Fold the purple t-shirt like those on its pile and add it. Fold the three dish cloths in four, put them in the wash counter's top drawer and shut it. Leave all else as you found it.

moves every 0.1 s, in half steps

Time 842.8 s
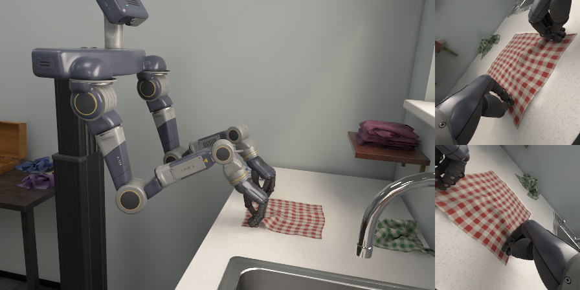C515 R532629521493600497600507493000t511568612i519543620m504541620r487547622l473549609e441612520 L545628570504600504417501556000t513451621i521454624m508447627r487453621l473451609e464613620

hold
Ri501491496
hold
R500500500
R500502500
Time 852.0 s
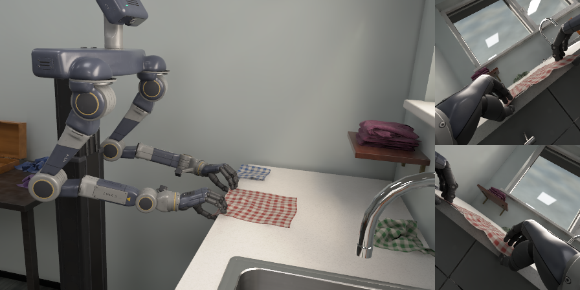C515 R507632541576564508564423506027t515525625i521568625m504566625r488566622l472568609e375608526 L517631593563564456447577536008t515465625i521441625m504442626r487444622l472440609e398606625

R495496498t500505500i500496500m500495500r500495500l500495500 L498498501t500495500i500505500m500506499r500506500l500505500
R496496500t500505500i500496501m500495500r500495500l501495500 L500498500501498502500t500494500i500505500m500507499r500506499l500505500
R496496500t499505500i500496500m500495500r500495500l501494500 Lt500494500i500506500m500507499r500505499l500505500
R496498500t499505500i500495500m500495500r500495500l500495500 L498500501t500493500i500506500m500505499l500505500
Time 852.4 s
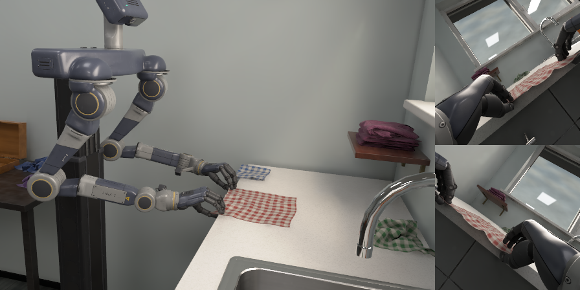C515 R506631540576564508564423506015t515531625i521563626m504560626r488560622l473562609e375607525 L517630593563564457447577536000t515460625i521446626m504446627r487451621l472446609e398606625

R496498500t500505500i500494500m500495500r500495500l500495500 Lt500492499i500508498m500502498r500502500l500505500
R494498501t500505500i500495500m500494500r500495500l500495500 Lt501486495i499509497m500507497
R494498501t500505500i500494500m500494499r500495500l500495500 L501502502t501487496m500508497
R496498500t500505500i500494500m500493499r500495500l500495500 L501500502
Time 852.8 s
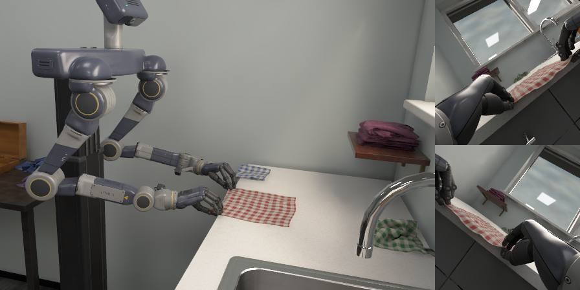C515 R505630541576564508564423506004t515537625i521557626m504556627r488554622l472555609e374607526 L517630593564564457447577536000t514459626i522448626m503447627r487453622l472451609e397606625

R496498500t500505500i500494500m500492499r500495500l500494500 Lm501507498
R496498500t500507500i500493499m500497499r500495500 Lt502486496i499509497m501507498r500501500
Rt500508499i500492498m500498498 L500500500t502485495i499510496m501508497
R497500499t500506499i500496499m500494498 Lt502483494i498511496
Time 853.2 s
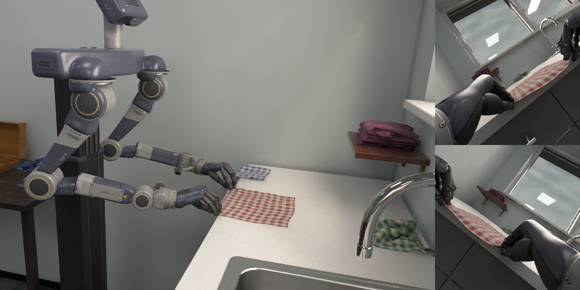C515 R504630540576564508564423506000t515539626i522553626m504555627r487548622l472549609e373606525 L517630593563564457447577536000t515459626i522448626m504448627r487454622l472451609e397606625

Rt501520492i498489496m501489496 Lt502482494m501508496
Rt502524490i498487495m501488495 Lt502481493i498512495r501501499
Rt502525489i498486494 Lt502479493i498512495m501509496
Rt502525489i499486494m500489495 Lt502478492i498513495
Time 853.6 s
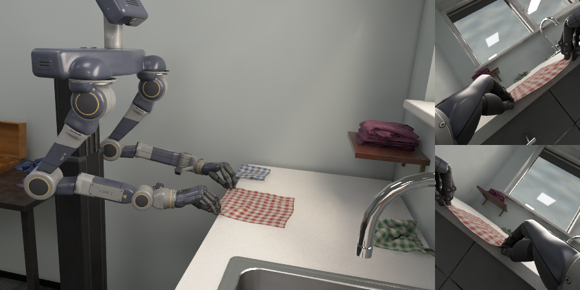C515 R504630540576564508564423506000t515540625i520552626m504553627r488547622l472549609e373606525 L517630593563564457447577536000t515458626i522448626m504448627r488455621l472451609e397606625

Rt503526489i499485494 Lt502477492i498514495
Rt503527488 Lt503476491i499515494m501510495
Rt503528488i500483493m502489495 Lt503475490i499515494
Rt504528487 Lt503474490i499515494m501510495
Rt505530486i502482492m503489494 Lt503472489i498516494m501511495
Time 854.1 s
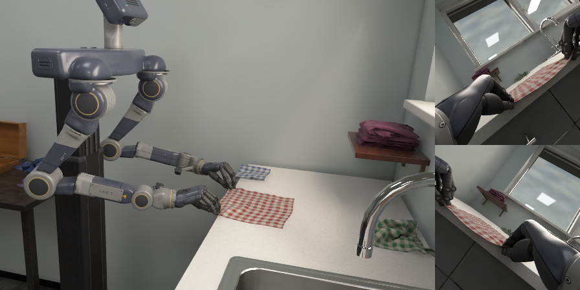C515 R504629540576564508564423506000t514541625i518552626m502552627r488547622l472549609e372606525 L517629593563564457447577536000t515459626i522449626m504449627r488455621l472451609e397606625

Lt502471488i497516493m501511494
Rt504531485i501481492m501488494 Lt502470488i496517493
Rt504532484i501480491 Lt502469487i496518492m501511494
Rt504533483m501487493 Lt502468486i496519492r500501500
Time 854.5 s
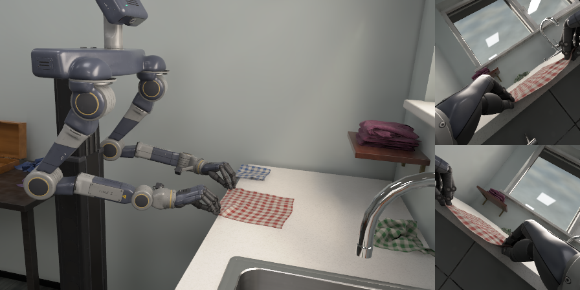C515 R504629540576564508564423506000t515542625i520553626m502550626r488547622l472549609e372606525 L517629593564564457447577536000t516458626i523448626m505449627r488455621l472451609e397606625

Rt504533483i499479490m503489494 Lt503467485i496520491m500512494
Rt504533482m502489494 Lt503466485
Rt504534482i498478490 Lt504465484i498521490r500501499
Rt504534481 Lt504465483i497523490
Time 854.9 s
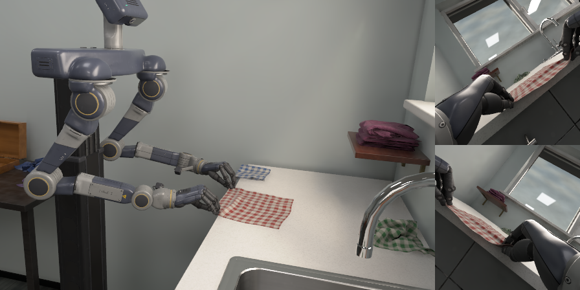C515 R504629540577564508564423506000t515545624i521553626m502549625r488547622l472549609e372606525 L517629593564564457447577536000t515456625i522446627m502451626r488456620l472451609e397606625

Rt505534481i498476489m503489494 Lt504465483m503511494
Rt505534480 Lt504464482i497525489
R502502499500500500500t505535479i498475488
Rt504536478m499487492 Lt504462480i496525488
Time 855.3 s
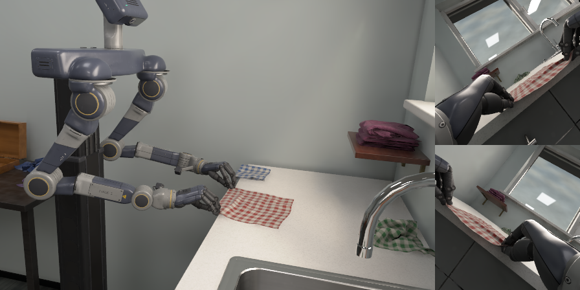C515 R504630540576564508564423506000t517545624i522553627m507551626r488547622l472549609e373606525 L517629593564564457447577536000t515455625i522446627m502451626r488457620l472451609e397606625

R501502502t504537477i497474487m498486492 Li497526488m503512494
Lt505461478m503512493r500501500
Rt505536478 Lt505460478i496527487
L500504500t504459477i496528487m500514492
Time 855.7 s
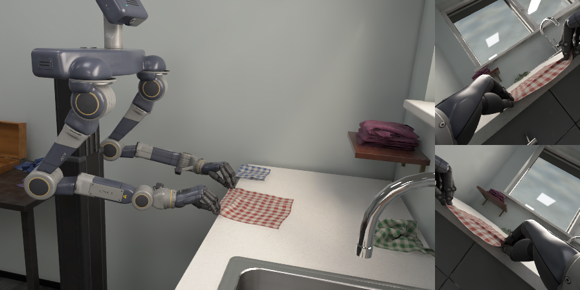C515 R504629541577564508563423506000t516546623i522554627m503550626r488547622l472549609e373606525 L517629593564564457447577536000t517455625i522446627m506450627r488457620l472451609e397606625

Lt504458476i495528486
Li495529486
hold
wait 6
R502500499 L501502502
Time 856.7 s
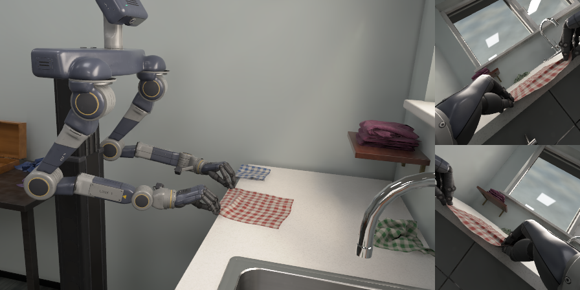C515 R504629541577564508563423506000t516546623i522553627m503550626r488547622l472549609e373606525 L517629593564564457447577536000t516455625i522446627m502452626r488458620l472451609e397606625

R502496499499500503500 L503498501502500504500
R502488499500500504500 L503492501501500506500
R504482498503500505500 L504484500501500506500
R506474499504500507500 L506476499502500508500
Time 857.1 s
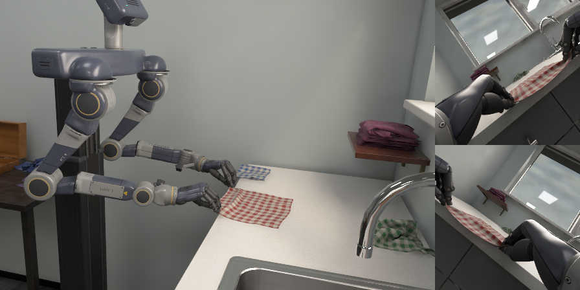C515 R504627540574567508566425505000t516546623i522554627m503548625r488547622l472549609e373606524 L518627593561567457444574537000t516455625i522446627m503455625r488458620l472451609e398606627

R508468498503500510500 L508470498503500510500
R512462497504500513500 L512464497503500512500
R515460495505502515500 L515462495503500514500
R518462496503500516500 L517462494503500516500
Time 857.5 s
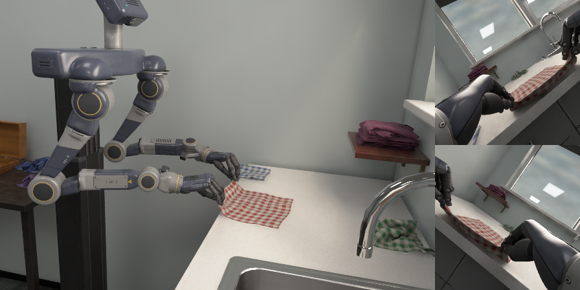C515 R507619539567574510574433503000t516546623i522554627m503548625r488547622l472549609e377609522 L521620592554574459437567539000t516455625i523446627m503455625r488458620l472451609e401608629

R522464494503500516500 L520464495504500518500
R523464493505500520500 L523464493506500522500
R526466489507500523500 L527466491507500523500
R530468488506500526500 L530468490506500526500
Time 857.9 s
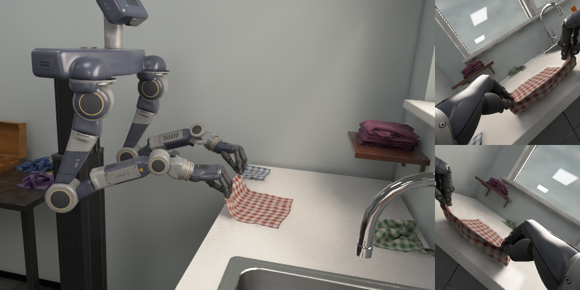C515 R513612538554583514584445501000t516547623i522554627m503548625r488547622l472549609e390614521 L526612590541583463427555542000t516455625i523446627m503455625r488458620l472451609e414614628

R533468486506500526500 L531470487506498526500
R534472483506500526500 L534472483506498526500
R533476481506500526500 L536476482506500526500
R534482479506500526500 L535480481506500526500
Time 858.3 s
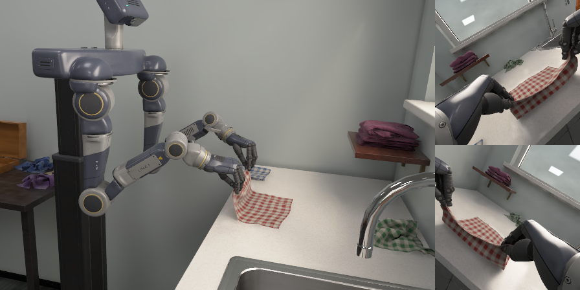C515 R520607534537591518593462498000t516547623i522555627m503548625r488547622l472549609e413618525 L533607587524591467418537543000t516455625i523446627m503455625r488458620l472451609e438618626

R535486476506500526500 L534486479508500525500
R534492479506500526500 L536492478508500525500
R535498476505502524500 L535498476505500524500
R538502473506500522500 L536502473506500522500
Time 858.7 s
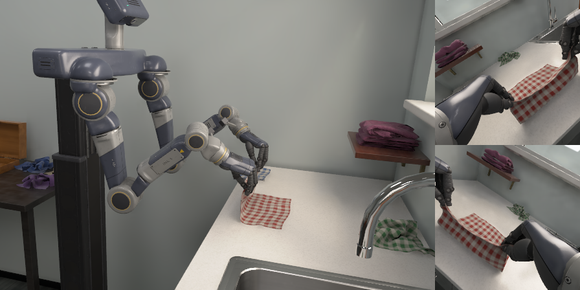C515 R528606529520596522598481497000t516547623i522555627m503548625r488547622l472549609e434615527 L541606582506596471412519544000t516455625i523446627m503455625r488458620l472451609e459615624

R541504469506500522500 L538504473506500522500
R541506469504500522500 L540504472506500522500
R540508472505500524500 L540506472506500522500
R534508474507500523500 L537508475506500522500
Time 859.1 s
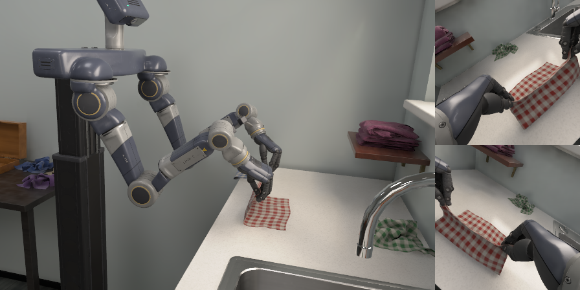C515 R536608523502596527600499497000t516548623i522555627m503548625r488547622l472549609e450608525 L550608576489596476411501545000t516455625i523446627m503455625r488458620l472451609e474609620

R530510479506500522500 L536510478504500522500
R522510487504502522500 L536512482505500524500
R516512492504502522500 L535514490507500523500
R513518496504500522500 L534518492506500522500
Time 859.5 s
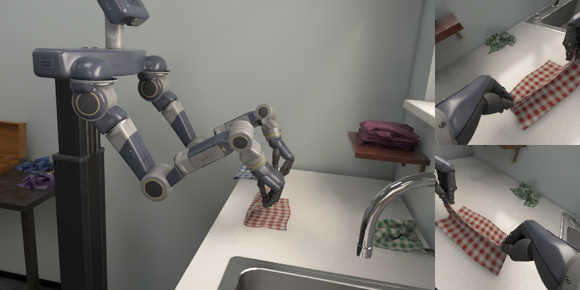C515 R541611520486594531599516497000t516548623i522555627m503548625r488547622l472549609e460601523 L557611573472594480412483545000t516455625i523446627m503455625r488458620l472451609e486600617

R512526497507500523500 L531524491506500522500
R510530497507500523500 L530528492506498522500
R507530496506500522500 L525532492506498522500
R505530497504500518500 L520530495505500520500
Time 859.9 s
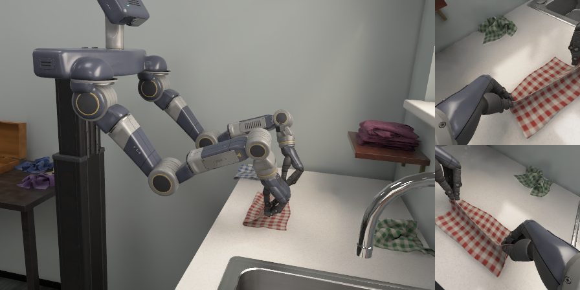C515 R543617520470589535594533498000t516548623i522555627m503548625r488547622l472549609e466596521 L563618571456588484417466543000t516454625i523446627m503455625r488458620l472451609e494592615

R504528498503500516500 L518526496503500516500
R500522500502500513500 L514522497503500512500
R498516501503500510500 L508518498504500507500
R500510500501502506500 L504512498503500505500
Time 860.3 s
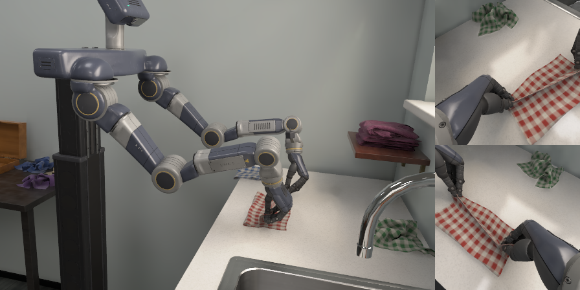C515 R543622520461584537591542499000t516548623i522555627m503548625r488547622l472549609e468593520 L566622571448584486420458543000t516454625i523446627m503456625r488458620l472451609e499585613

R500506500 L500506500
R498502501501500502500 L500500500
hold
hold
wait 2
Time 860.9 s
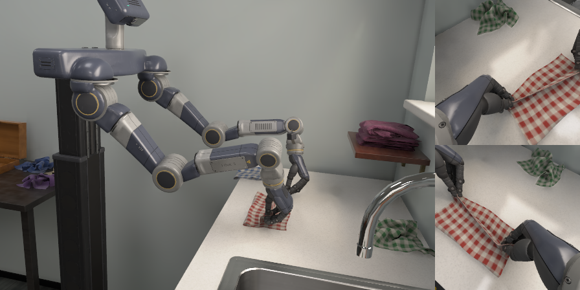C515 R543622520461584537590543499000t516548623i522555627m503548625r488547622l472549609e469592519 L567623570447584487420457543000t516454625i523446627m503456625r488458620l472451609e500583613

hold
L495498503
hold
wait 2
R502502499 L496498500501500502500
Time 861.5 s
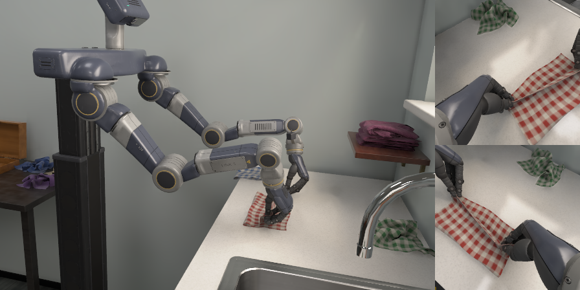C515 R543622520461584537590543499000t516548623i522555627m503548625r488547622l472549609e469592519 L566623571447584487420457543000t516454625i523446627m503456625r488458620l472451609e500584613

R507504496501500502500 L496500500
R513504494 L494504501499500503500
R517504494499500503500 L494506501500500504500
R518506496 L495504503
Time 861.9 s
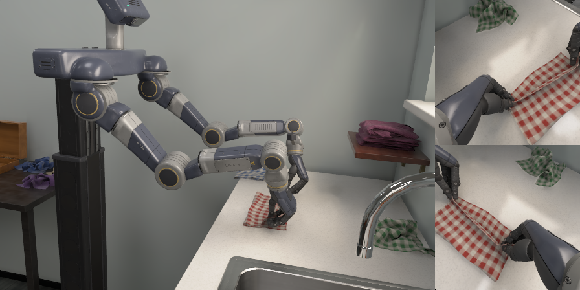C515 R546624519459583538590544499000t516548623i522555627m503548625r488547622l472549609e472589518 L566624571445583487421455543000t516454625i523446627m503456625r488458620l472451609e500583613

R518506496501500502500 L496504502501500502500
R513506496 L494504501
R509502496501500502500 L494502501501500502500
R504500498
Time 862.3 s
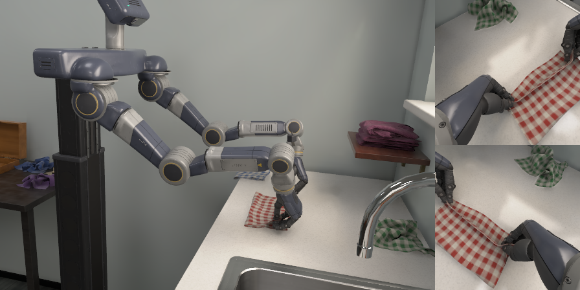C515 R550625518458582538589546499000t516548623i522555627m503548625r488547622l472549609e474585517 L565625571444582487422454542000t516454625i523446627m503456625r488458620l472451609e500583613

hold
hold
hold
R498498501499500498500t504529483i497475489m502492495r500502500l500502500 Lt504463479i496525488m502506495r500498500l500498500
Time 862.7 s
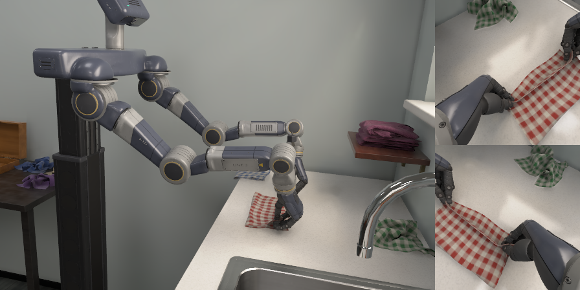C515 R550625518458582538589546499000t516548623i522555627m503548625r488547622l472549609e475585516 L565625571444582487422453542000t516454625i523446627m503455624r488457620l472451609e500583613

Rt501510494i498489495m501503498r500508500l499507500 L498498501t501484492i498510496m501496499r499489502l499492501
R498498501t499487501i500506498m500511499r499520502l499518501 L500498500499500498500t499509499i498494498m499484501r499484502l499486501
R500498500499500498500t498478502i500511498m499516500r500515500l500518500 L500496500498500496500t499518500i498489499m500481501r499483502l500485500
R500496500500500496500t498474503i499511498m499517501r501508499 Lt499523500i498486499m500482502r500490500l501491499
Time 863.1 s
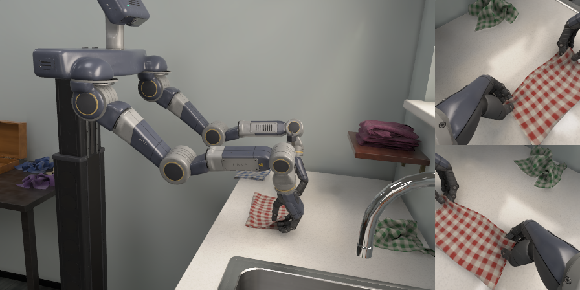C515 R551625517459583537590545499013t515534624i522563625m504561625r487564622l472567610e475585517 L566625571445583487422455543012t515464624i521438626m503439625r487440622l471436610e500583613

Rt499485501i499508500m500511501r501505499l501505499 L498498501501500497500t500515500i500492499m501490500r500491500l501493499
R498498501499500498500t500496500i499502500m500504500r500504500 L500498500500500496500t500505500i500499499m501497500
R500496500499500498500
R500496500499500498500m500499500
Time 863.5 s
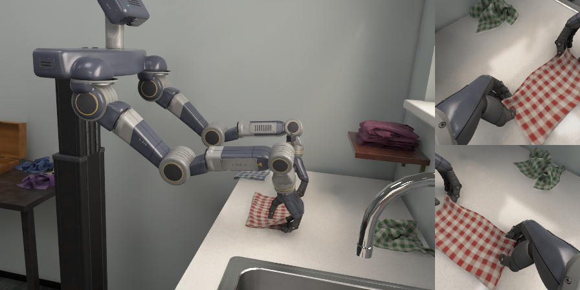C515 R551625518460584537590543499028t515525624i521568625m504568625r488568622l472570609e474585517 L566625571447584487421456543026t515474624i521433625m504433625r487433622l472431609e500584613

Rt500501500 L498496501499500498500
R497498499499500498500
hold
hold
hold
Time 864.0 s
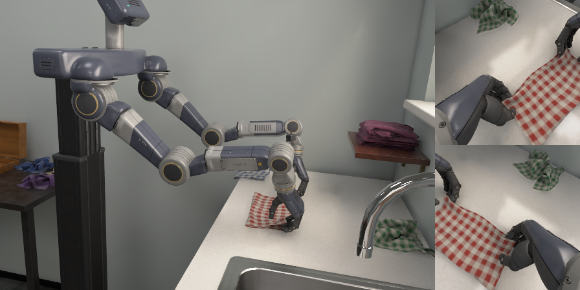C515 R551624517461584537591542499027t515526624i521568625m504568625r488568622l472570609e474586517 L566624571447584486420457543025t515473624i521434625m504433625r487433622l472431609e500584613

R498500501501500497500 L497500499499500498500
R500500500499500494500 L499500498499500494500
R503500501497500488500 L502500499497500486500
R506500499496500482500 L504500498495500480500
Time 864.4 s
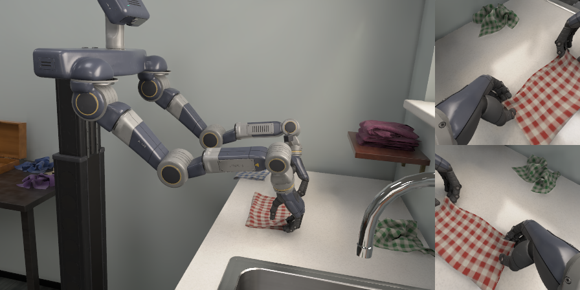C515 R553625517467587536593536498026t515526624i521568625m504568625r488568622l472570609e473588517 L567625570454587485418464543025t515473624i521434625m504433625r487433622l472431609e498587613

R508500498494500478500 L506500499493500477500
R512500497495500476500 L508500498493500472500
R516500497494500474500 L512502497492498470500
R518500496493500472500 L513500496492500470500
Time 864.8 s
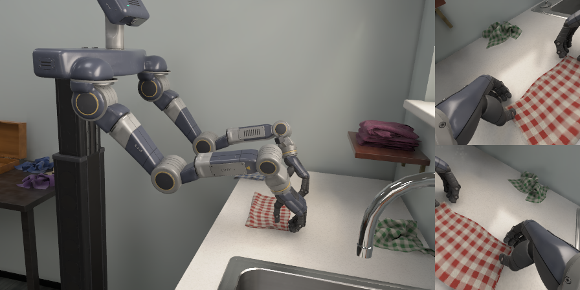C515 R557625516484593532598518497026t515526624i521568625m504567625r488568622l472570609e468593519 L571626570473594480412484544025t515473624i521434625m504433625r487433622l472431609e492594615

R522498494493500472500 L516498497492500470500
R524498490492500470500 L518496496492500470500
R524496490491500469500 L519496497492500470500
R519496493493500472500 L515494499493500472500
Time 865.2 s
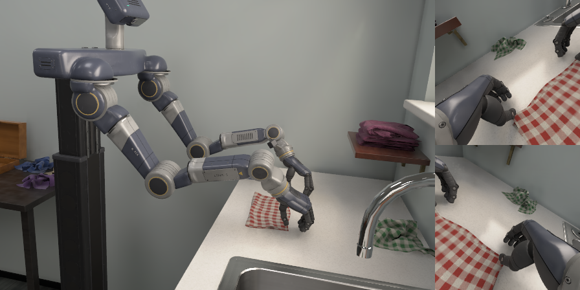C515 R563625514505596526600496497026t515526624i521568625m504567625r488568622l472570609e464598520 L576625569494597475411506545025t515473624i521434625m504433625r487433622l472431609e486600616

R509492496495500480500 L506492504496500482500
R500488500499500489500 L501488506497500490500
R496482502500500496500 L500480513497500495500
R494476501 L498474519498500496500
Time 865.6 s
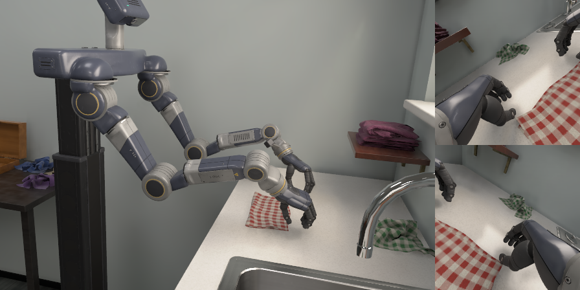C515 R564622514512596525599489497026t515526624i521568625m504567625r488568622l472570609e461600521 L577622571501596473412514545025t515473624i521434625m504433625r487433622l472431609e484602618

R492468502499500498500 L498466523
R488464503498500496500 L495462527499500498500
R488464503 L493462526498500496500
R487468504 L493466521
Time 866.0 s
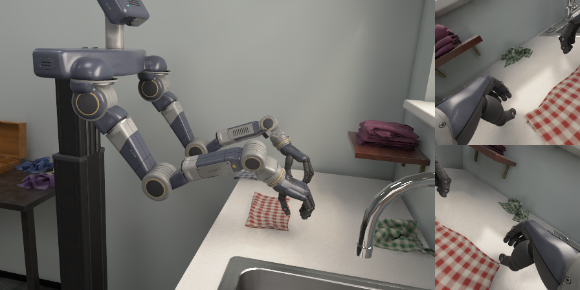C515 R562615514513596524599487497026t515526624i521568625m504567625r488568622l472570609e461600521 L576614576504596472412516545025t515473624i521434625m504433625r487433622l472431609e484602619

R490476503 L495474516
R492486502 L495482512
R496492500
hold
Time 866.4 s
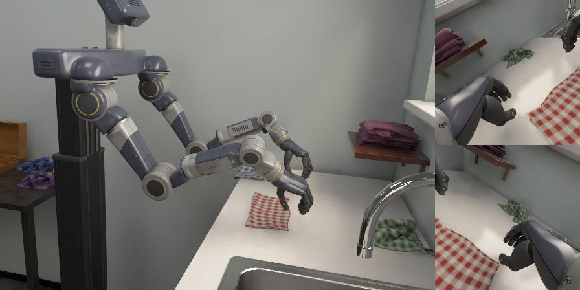C515 R561612515513596524599487497026t515526624i521568625m504567625r488568622l472570609e461600521 L576611578503596472412516545025t515473624i521434625m504433625r487433622l472431609e484602620

hold
L498498501501500497500
hold
L497498499500500500500
Rt500495500i500505500m500505500r500505500l500505500 Lt500505500i500495500m500495500r500494500l500495500
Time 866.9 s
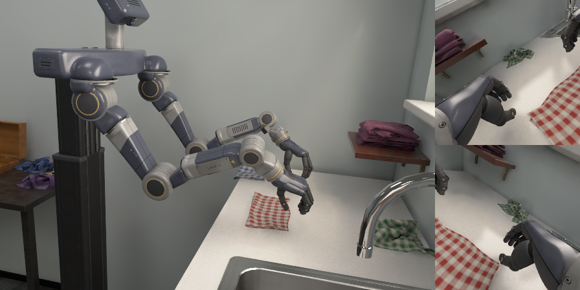C515 R561612515513596524599487497026t515526624i521568625m504567625r488568622l472570609e461600521 L576611578504596472412517545025t515473624i521434625m504433625r487433622l472431609e484602620

R496500502499498498500t500487500i500513500m500513500r500512500l500513500 L496498502t500507500i500492500m500492500r500492500l500492500
R495500503499494498500t500480500i500520500m500518500r500515500l500518500
R494500505497490499500i500515500m500515500r500514500l501513500 L495496507502500499500m500497500
R493500508497486499500r500510500 L494492510504498498500
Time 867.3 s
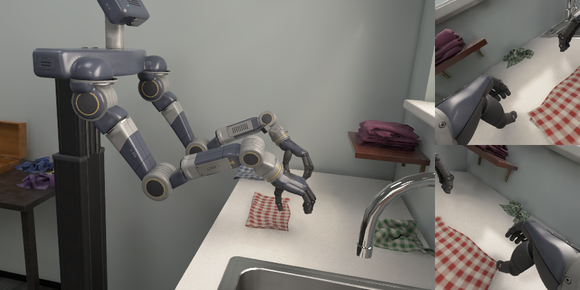C515 R561613515513596523599486501062t515508624i521586625m504585625r488584622l472588609e461600521 L576611579504596473412517545039t515480624i521426625m504426625r487426622l472424609e484602620

R491500513495480498500l501502500 L494490514504498500500
R488502517493476499500l500502499 L493490517504498500500
R488502517493474499500 L492488520506498499500
R488502517493472499500 L490490520506498499500
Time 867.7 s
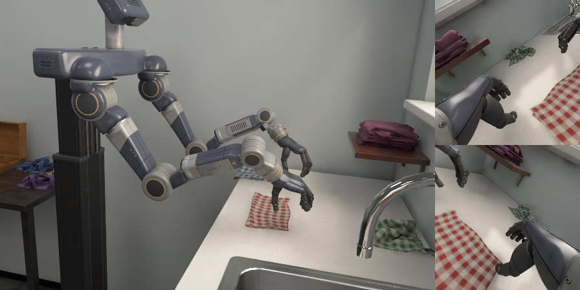C515 R559613518510597521597486519068t515505624i521588625m504588625r488589622l473588610e462600520 L575609582505597476411515544040t515480624i521426625m504426625r487425622l472423609e484602621

R486502518493472499500l499503499 L489488519504498500500
R486502518492472497500 L489488519504498500500
R486502518492470497500 L490488520506500499500
R487502520493470499500 L490488520506500499500
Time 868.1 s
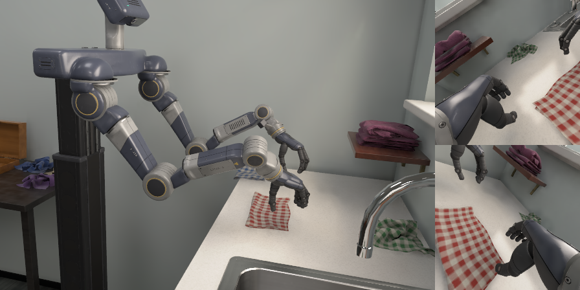C515 R556614522507598517590486541068t515505624i521588625m504588625r488589622l473588609e462599519 L573607587506598480411514543040t515480624i521426625m504426625r487425622l472423609e484602622

R487504520493472499500 L492488520506498499500
R486502518493472499500 L492488520506498499500
R486502518493472499500 L490488520506498499500
R486502518493472499500 L490488520506498499500
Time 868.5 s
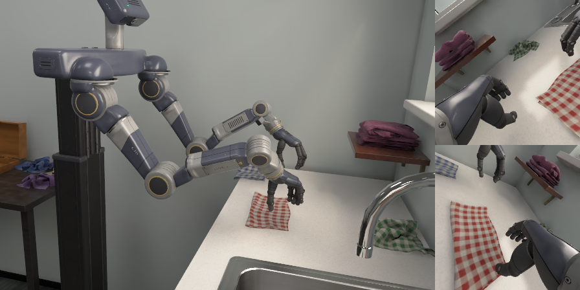C515 R554615526505599512579489560068t515505624i521588625m504588625r488589622l473588609e464597518 L571605591506599485410512543040t515480624i521426625m504426625r487425622l472423609e484602623

R486502518493472499500 L489488519504498500500
R486502518493470499500 L491488518504498500500
R486504518493470499500 L492488520506498499500
R487504520492472497500 L490488520506500499500
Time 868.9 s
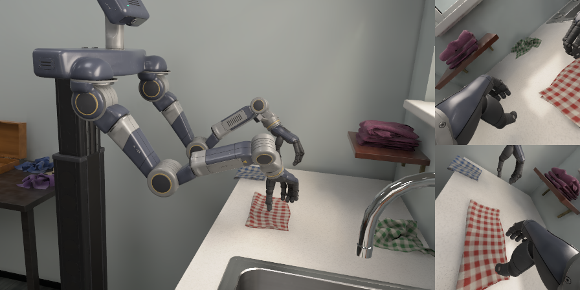C515 R551616530503600508564492577068t515505624i521588625m504588625r488589622l473588609e466595517 L570602596507599489410511542040t515480624i521426625m504426625r487425622l472423609e484602624

R487502520492472497500 L490488520506500499500
R486502518493472499500 L491488518506498499500
R486502518493472499500 L491490518504498500500
R488502517493474499500 L491490518504498500500
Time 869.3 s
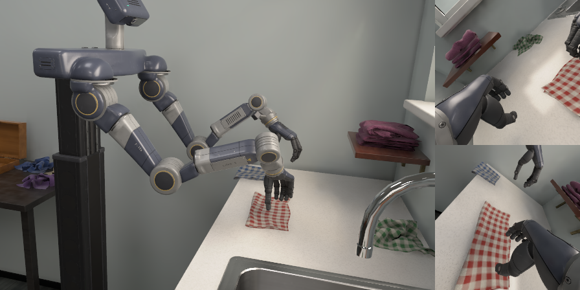C515 R549617534504600502546496589068t515505624i521588625m504588625r488589622l473588609e468594517 L568600600507599493410510542040t515480624i521426625m504426625r487425622l472423609e484602626

R489502514495480498500 L492490515504498500500
R491500509496484500500 L494492510504500500500
R492500506498490501500 L495494507
R495500504500494500500
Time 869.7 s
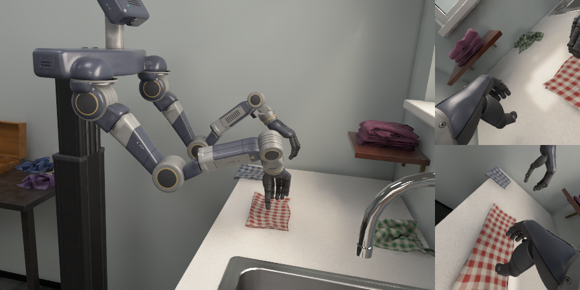C515 R548617536504600499534499594068t515505624i521588625m504588625r488589622l473588609e469592517 L567599603507600496409508541040t515480624i521426625m504426625r487425622l472423609e485602626

hold
hold
R497498499499500498500
hold
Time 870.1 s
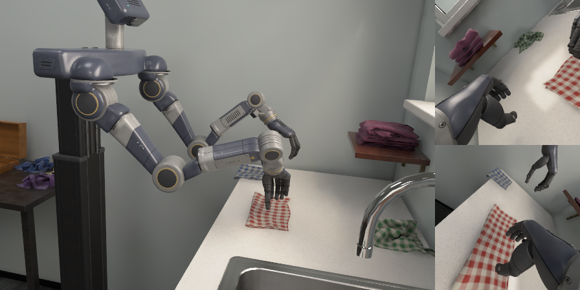C515 R548618536504600499533499594068t515505624i521588625m504588625r488589622l473588609e469592517 L567599603507600496409508541040t515480624i521426625m504426625r487425622l472423609e485602626

hold
R496502502 L498498510500498500500
R496506502 L499496521
R497510504 L500494536502496499500
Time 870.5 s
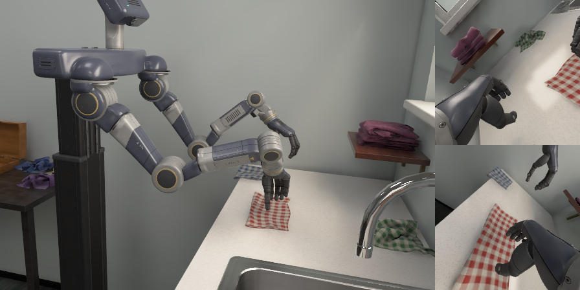C515 R547619536504600499533499594068t515505624i521588625m504588625r488589622l473588609e469593517 L567598606507600496409508540040t515480624i521426625m504426625r487425622l472423609e485602627

R495514504 L501494547502496499500
R496518506 L501494553500496500500
R496518506499500503500 L501494553500494500500
R495516504 L501492553500494500500
